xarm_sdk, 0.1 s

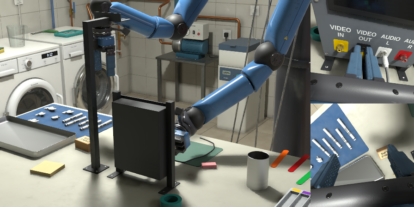R 616 -224 240, 0 0 -100, 0 100 0, 94. L 660 189 63, 89 39 -26, 40 -92 0, 10. Base. Camera 1360 1335 662, -50 -81 -31, -85 53 -2
right.set_servo_cartesian([615.7, -224.1, 240.1, -180.0, 0.0, -180.0])
right.set_gripper_position(850)
left.set_servo_cartesian([659.8, 189.4, 63.0, -179.2, -74.9, 22.6])
left.set_gripper_position(87)
base.move(0.0, 0.0, 0.0)

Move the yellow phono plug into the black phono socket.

right.set_servo_cartesian([614.7, -224.7, 240.6, -180.0, 0.0, -180.0])
left.set_servo_cartesian([658.0, 188.5, 63.5, -179.0, -75.0, 22.6])
left.set_gripper_position(304)
